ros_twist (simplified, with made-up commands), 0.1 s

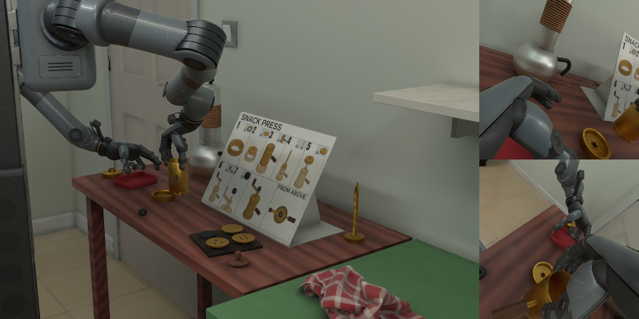R 345 19 132, 1 0 -100, -37 93 0, 48, tips 17 12 124, 26 73 124, 6 78 125, -14 43 56. L 281 209 73, 30 -83 -47, -94 -34 0, 90, tips 17 7 124, 28 -99 125, 6 -100 125, -13 -40 66. Base. Camera -4 -1684 616, 29 92 -27, 95 -30 0

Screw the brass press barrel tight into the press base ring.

right_twist: {linear: {x: -0.037, y: 0.120, z: 0.015}, angular: {x: -0.01, y: 0.00, z: 0.69}}
right_gripper: {position: 0.033}
right_thumb: {thumb_x: 0.000, thumb_y: 0.000, thumb_z: 0.000}
right_index: {index_x: 0.000, index_y: 0.000, index_z: 0.000}
right_middle: {middle_x: 0.000, middle_y: 0.000, middle_z: 0.000}
right_ring: {ring_x: 0.000, ring_y: 0.000, ring_z: 0.000}
left_twist: {linear: {x: 0.000, y: 0.000, z: 0.000}, angular: {x: 0.00, y: 0.00, z: 0.00}}
left_gripper: {position: 0.090}
left_thumb: {thumb_x: 0.000, thumb_y: 0.000, thumb_z: 0.000}
left_index: {index_x: 0.000, index_y: 0.000, index_z: 0.000}
left_middle: {middle_x: 0.000, middle_y: 0.000, middle_z: 0.000}
left_ring: {ring_x: 0.000, ring_y: 0.000, ring_z: 0.000}
cmd_vel: {linear: {x: 0.000, y: 0.000}, angular: {z: 0.00}}
